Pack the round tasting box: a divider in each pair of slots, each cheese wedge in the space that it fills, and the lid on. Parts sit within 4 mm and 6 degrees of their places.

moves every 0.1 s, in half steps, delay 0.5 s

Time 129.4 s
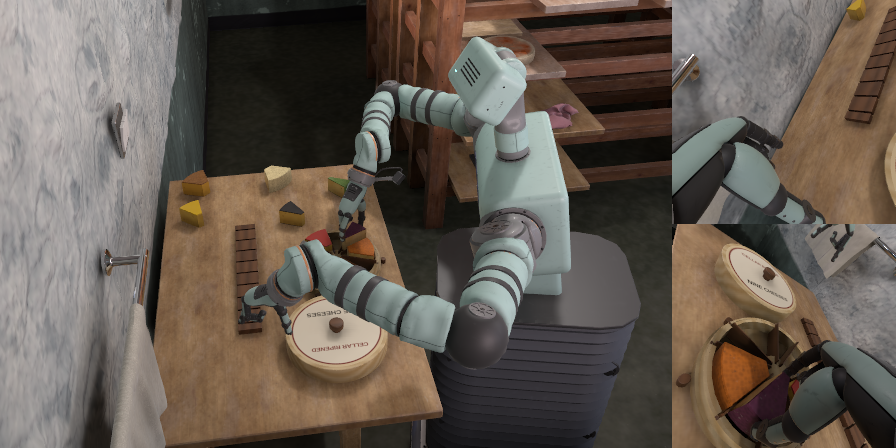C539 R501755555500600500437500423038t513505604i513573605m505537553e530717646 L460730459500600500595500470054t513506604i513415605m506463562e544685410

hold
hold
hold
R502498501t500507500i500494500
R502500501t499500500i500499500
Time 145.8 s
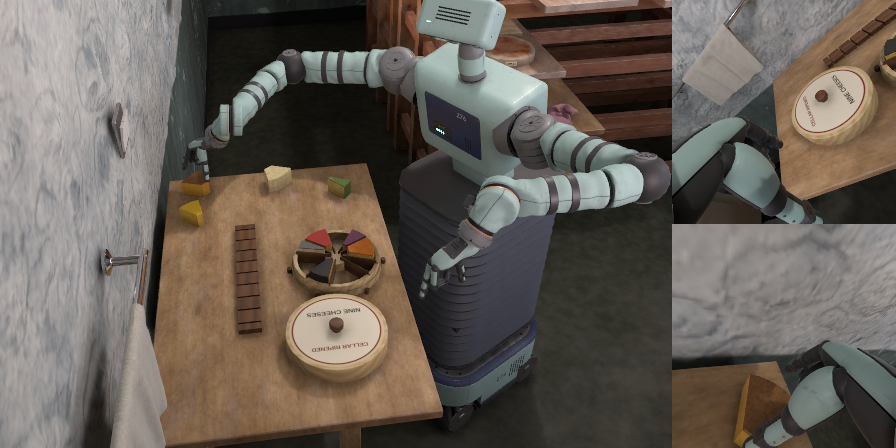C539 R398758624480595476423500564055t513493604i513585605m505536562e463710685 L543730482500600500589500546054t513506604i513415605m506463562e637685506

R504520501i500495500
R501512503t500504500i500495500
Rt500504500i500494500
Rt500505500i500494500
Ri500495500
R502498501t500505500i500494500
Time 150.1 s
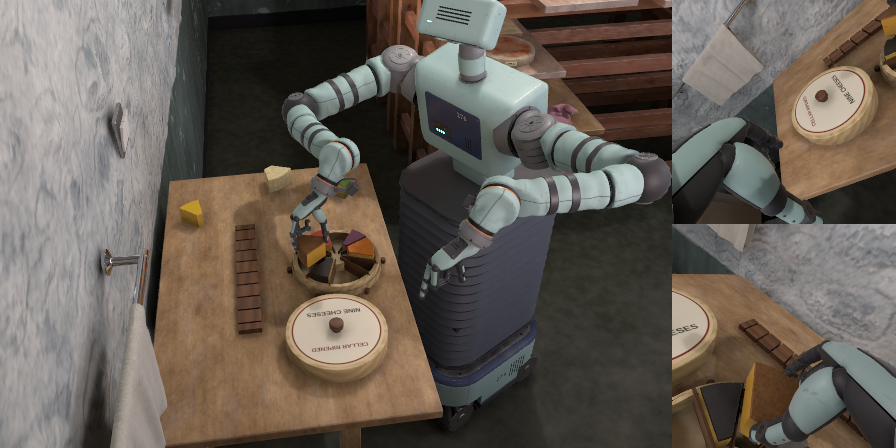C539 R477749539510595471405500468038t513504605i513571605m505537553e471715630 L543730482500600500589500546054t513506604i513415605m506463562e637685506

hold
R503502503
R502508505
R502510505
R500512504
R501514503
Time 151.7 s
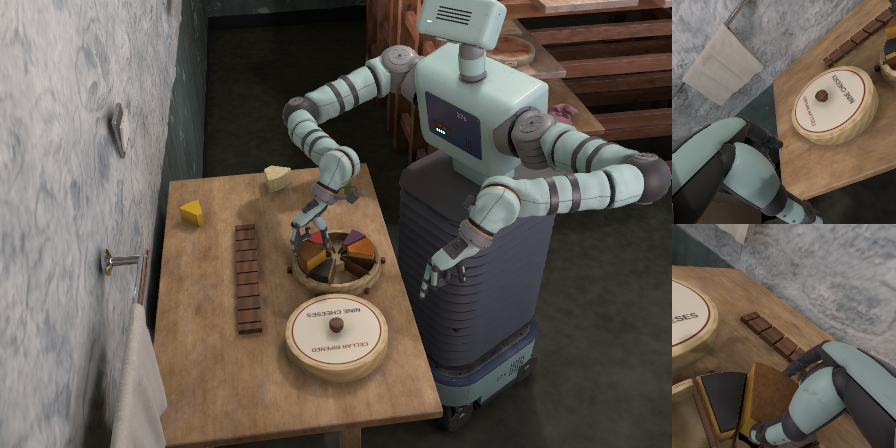C539 R477755539510595471405500468038t513504605i513571605m505537553e471719631 L543730482500600500589500546054t513506604i513415605m506463562e637685506

R501508503
hold
hold
hold
hold
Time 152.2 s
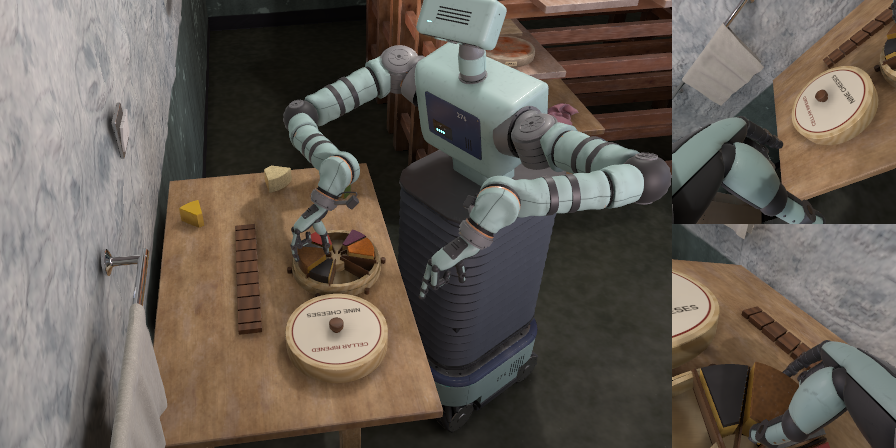C539 R477759539510595471405500468038t513504605i513571605m505537553e471721631 L543730481500600500589500546054t513506604i513415605m506463562e637685506

R500498504t500510500i500490499
Rt500503500i500497500
R501498503t500499500i500501500
R501496503t500499500
R501492503t500498500i500502500
R499486504502498501500t500498500i500502500
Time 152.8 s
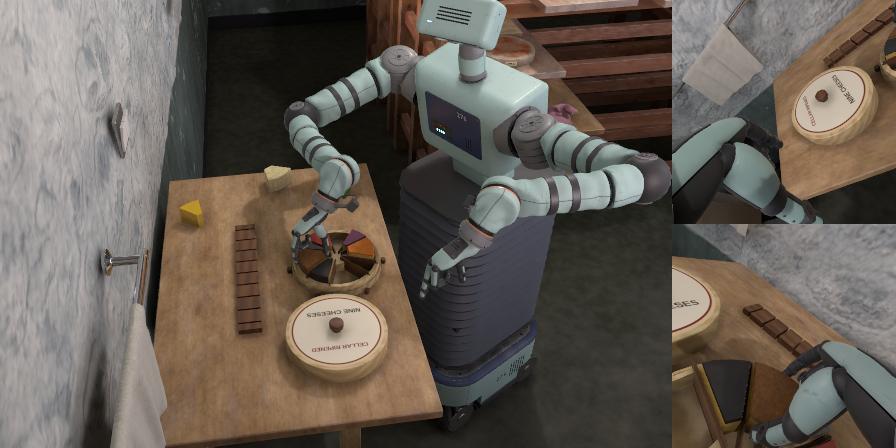C539 R477760539510595471405500468039t512504604i513572605m505538552e471722631 L543730481500600500589500546054t513506604i513415605m506463562e637685506

R487472510506490502500t500495500i500507500m500499501
R470464521509478504500t500491500i500510500m500499505
R444472538518460509500t500494500i500509500m500498506
R421486553524442516500m500499506
R409494561524434520500m500500505
R403496565525430525500m500500504
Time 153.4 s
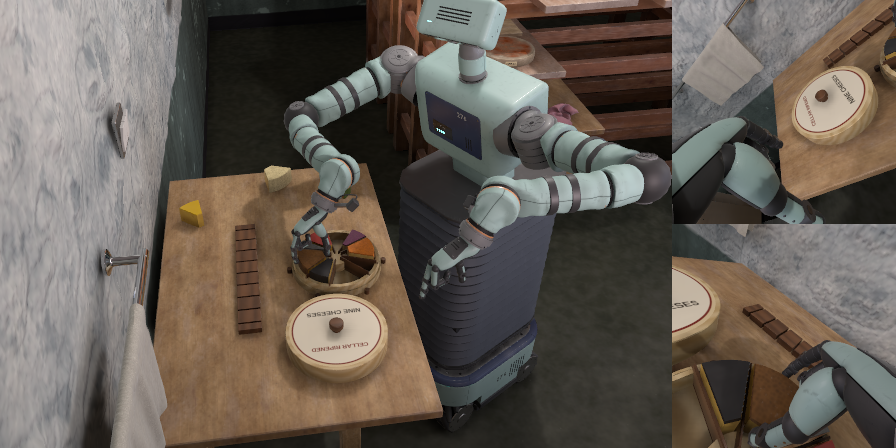C539 R477760539510595471406500467043t512501604i513574605m505538552e471722631 L543730482500600500589500546054t513506604i513415605m506463562e637685506

R403496567523428529500
R407496566518426531500
R406498568512426535500
R406498568508428535500
R405498570505428536500
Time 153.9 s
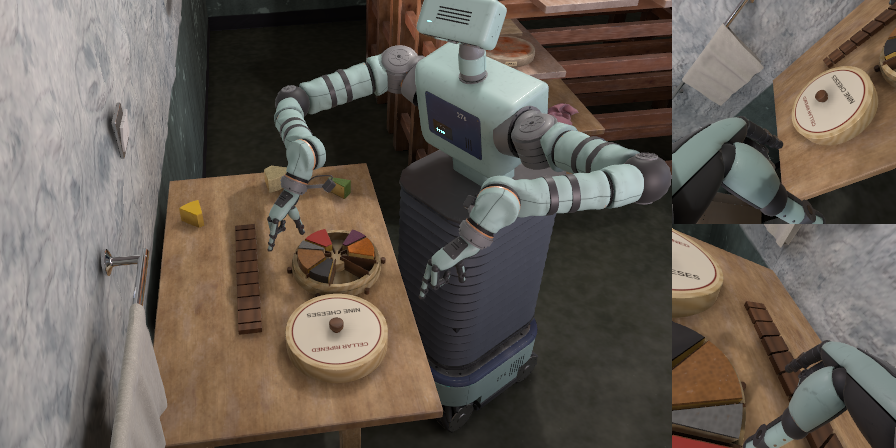C539 R460755551507599492428499431055t512494604i512585605m505536560e465716645 L543730482500600500589500546054t513506604i513415605m506463562e637685506

R405500572500426539500
R407500573494426536500
R407500571489430534500
R421504559488440530500
R441508545489454522500
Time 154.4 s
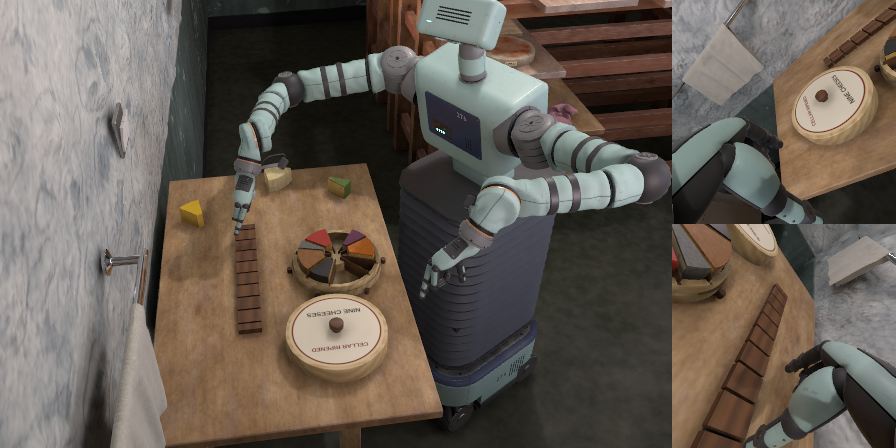C539 R433755569477597502489499401055t512494604i512585605m505536562e462716663 L543730482500600500589500546054t513506604i513415605m506463562e637685506

R468512526493472512500
R490512509497488507500
R499506504
hold
hold
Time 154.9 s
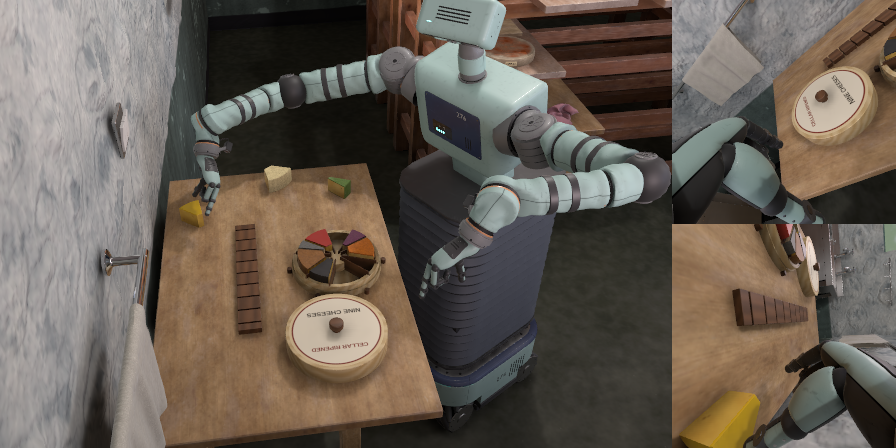C539 R406755587455585472552499414055t512494604i512585605m505536562e463722670 L543730482500600500589500546054t513506604i513415605m506463562e637685506

hold
hold
hold
R504496500
hold
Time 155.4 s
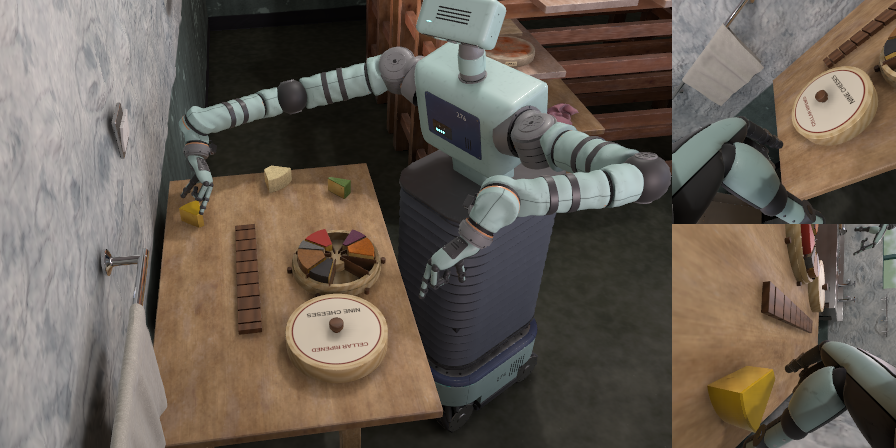C539 R402758590454581463563500422055t512494604i512585605m505536562e463724667 L543730482500600500589500546054t513506604i513415605m506463562e637685506

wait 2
R504510500500502500500t500506500i500496500
R506522496
R505520498500502500500i500496500
R502514501t500505500i500496500
Rt500506500i500495500
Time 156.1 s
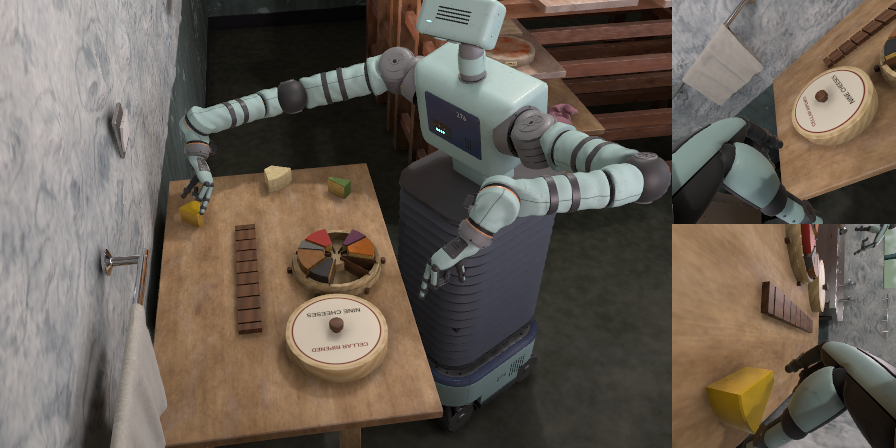C539 R402758590454581463563500422055t512494604i512585605m505536562e463724667 L543730482500600500589500546054t513506604i513415605m506463562e637685506

hold
Rt501505500i500496500
Rt500505500i500495500
Rt501500500i500499500
Rt500504500i500495500
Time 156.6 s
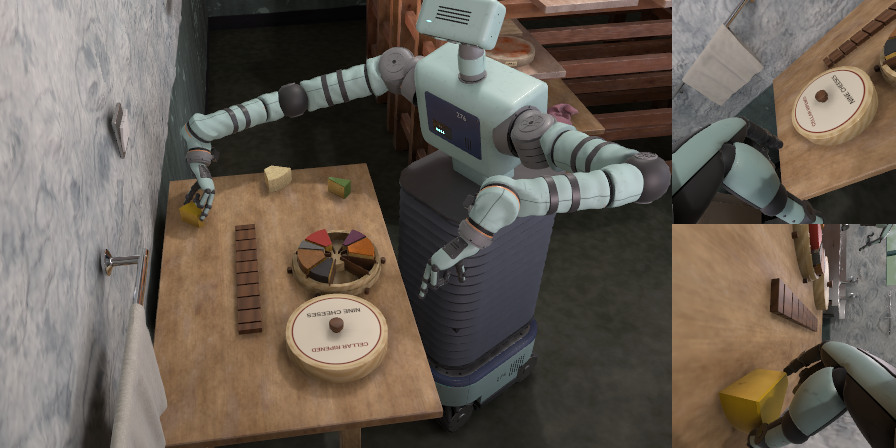C539 R402763589454581464561500421045t512501604i513579605m505536562e464727666 L543730482500600500589500546054t513506604i513415605m506463562e637685506

Rt501509500i501490500m500500498
Rt500513500i501487500m500500497
Ri501488500
Rt500514500i500487500m500500497
R504494501m500500497
R513482499500502500500
R526464493500506500500i501486499m500500497
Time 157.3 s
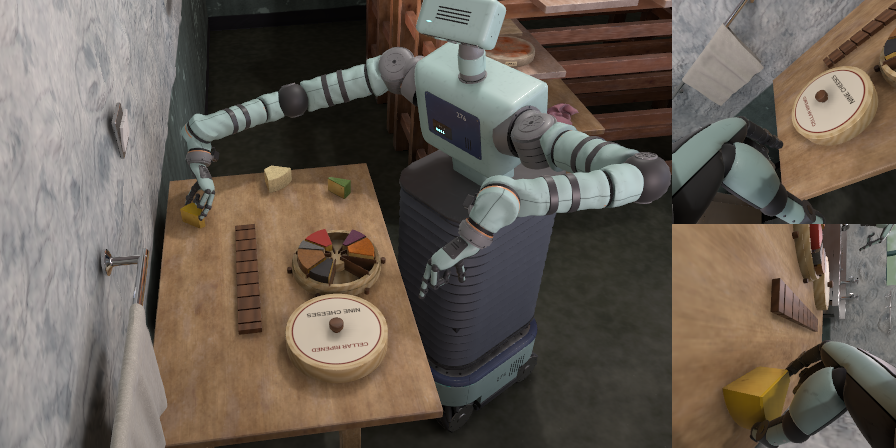C539 R402763589454581464561500421038t513505604i513574605m505536561e464727666 L543730482500600500589500546054t513506604i513415605m506463562e637685506

R556440484500514500500e495476545
R588428473500520500500
R609446468500522500500i501487500m500500498
R618466463498524499500
R621484460498526499500
R621494460499526497500
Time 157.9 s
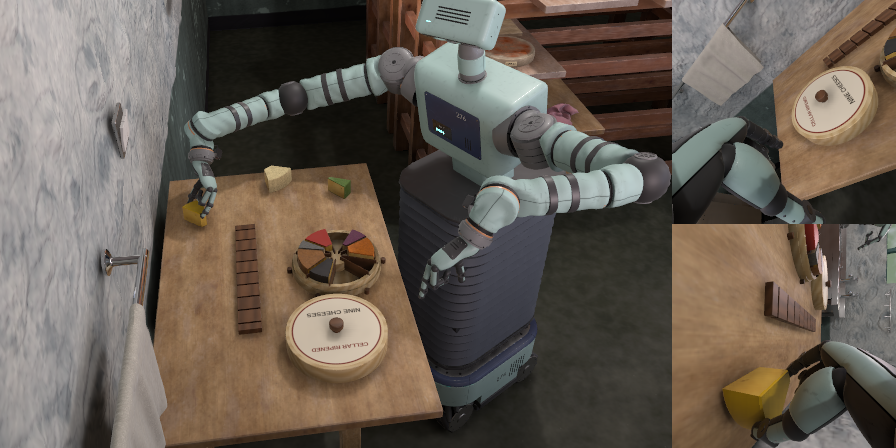C539 R405759588453581465560500420037t512506605i512574605m505536556e464726670 L543730482500600500589500546054t513506604i513415605m506463562e637685506

R619496461499524497500m500501499
R617496460499526497500
R617496460498526499500e500526425
R618496463500526500500
R618496463501528498500
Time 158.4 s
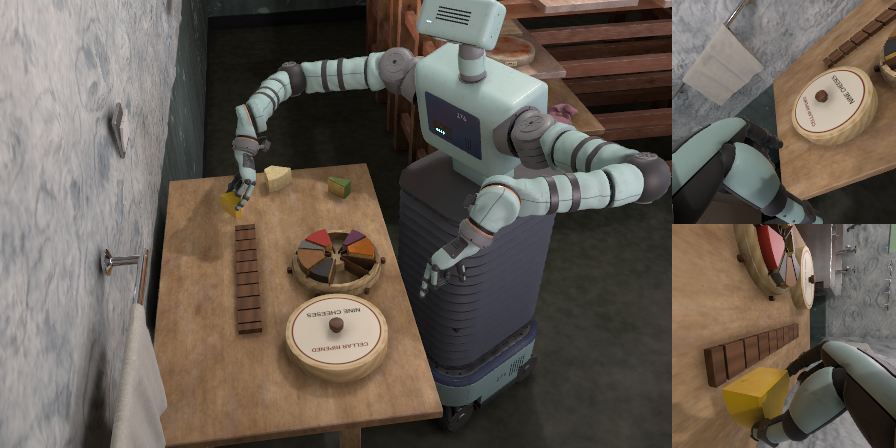C539 R433748579445581477540501408037t512506605i512574605m505536554e463717680 L543730482500600500589500546054t513506604i513415605m506463562e637685506

R616498462499526497500
R608496466498524499500
R594498470500522500500
R563502482500516500500
R535504492500508500500
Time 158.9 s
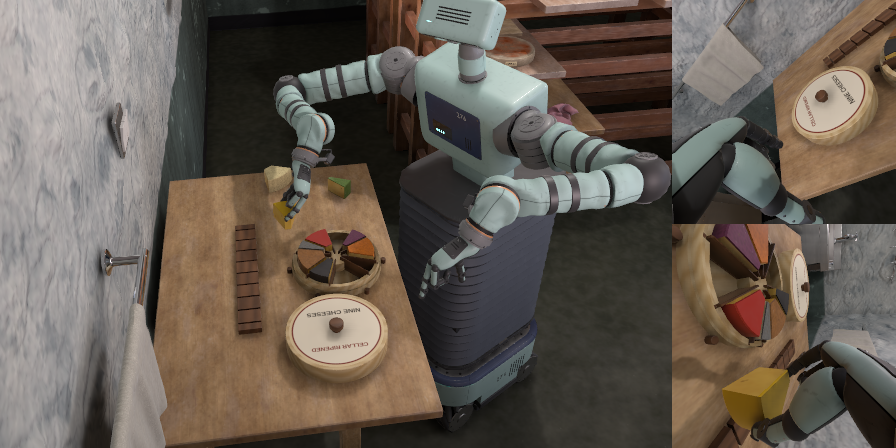C539 R466748568441581491516501401037t512506605i513574605m505537553e462721663 L543730482500600500589500546054t513506604i513415605m506463562e637685506

hold
R503498503
hold
hold
hold
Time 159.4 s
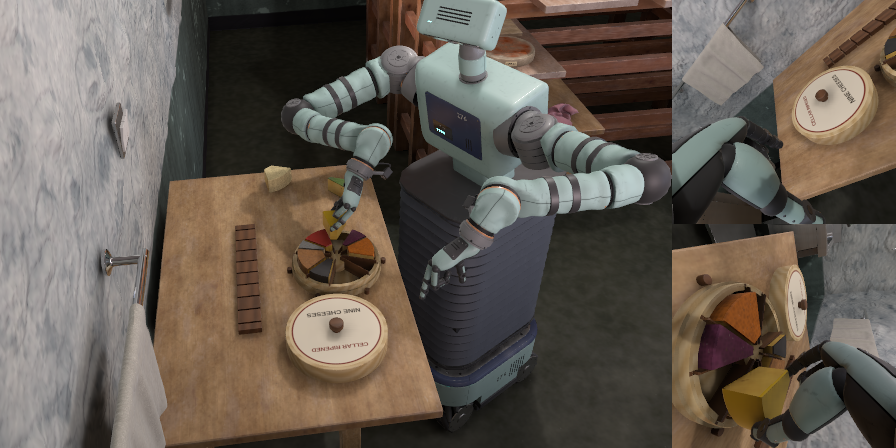C539 R492749559441581503495500400037t512506605i513574605m505537553e469723635 L544730481500600500589500546054t513506604i513415605m506463562e637685506

hold
R499498504
R498498506
hold
hold
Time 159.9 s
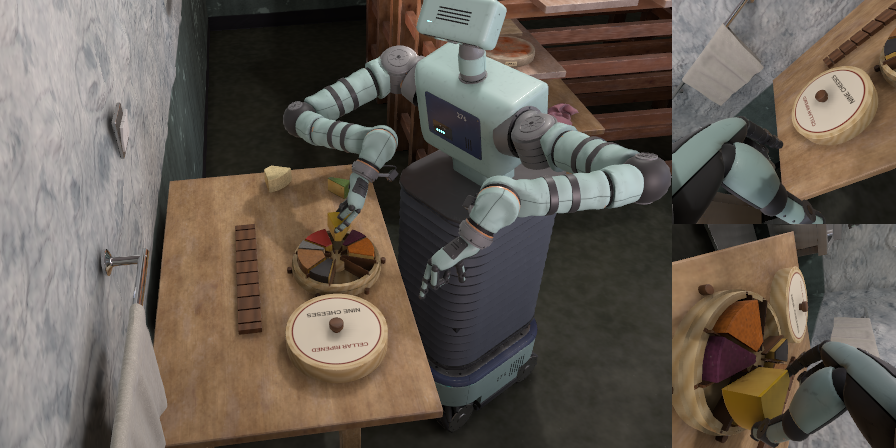C539 R494749559441581504494500400037t512506605i513574605m505537553e470723633 L543730482500600500589500546054t513506604i513415605m506463562e637685506

R501496503500502500500
hold
R501500503499500497500
R500504500500502496500
R497508501500504496500
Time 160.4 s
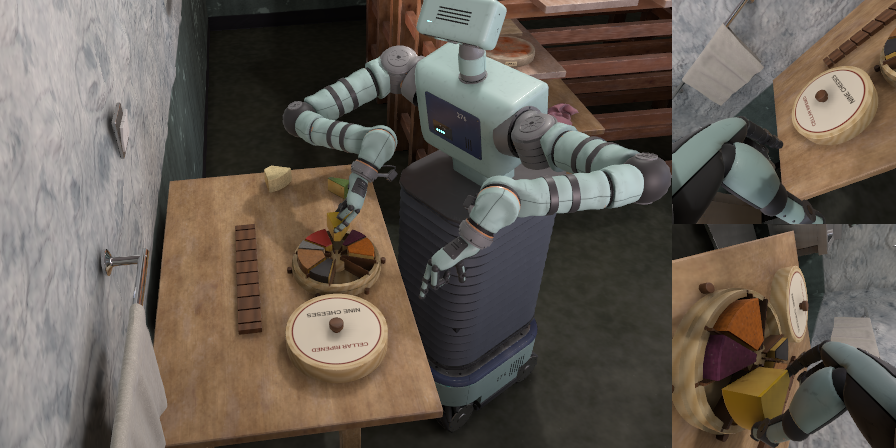C539 R494749559441581504494500400037t512506605i513574605m505537553e470723634 L543730482500600500589500546054t513506604i513415605m506463562e637685506

R499510502
R501512503
R501514503
R501510503
hold
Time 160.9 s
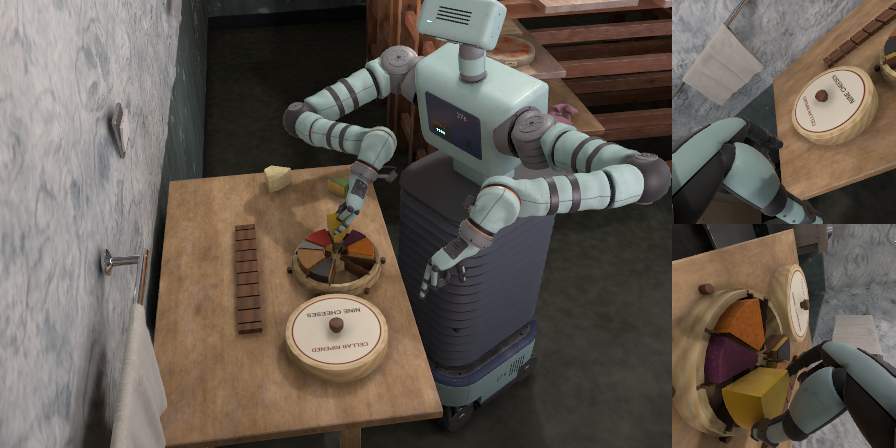C539 R493751558443582505492500400037t512506605i513574605m505537553e470724634 L543730482500600500589500546054t513506604i513415605m506463562e637685506

hold
hold
R500506504
R500516504
R501518503
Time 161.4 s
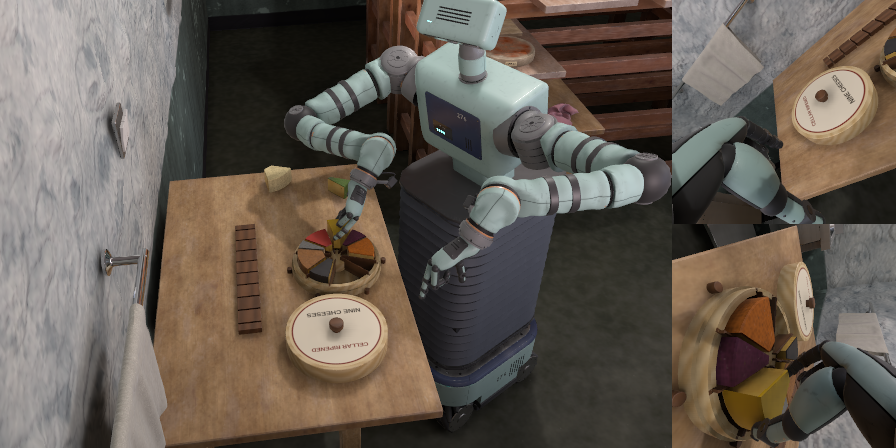C539 R493755558444582505492500400037t512506605i513574605m505537553e471727635 L543730482500600500589500546054t513506604i513415605m506463562e637685506

R501518503
R501514503
R501508503
hold
hold
hold
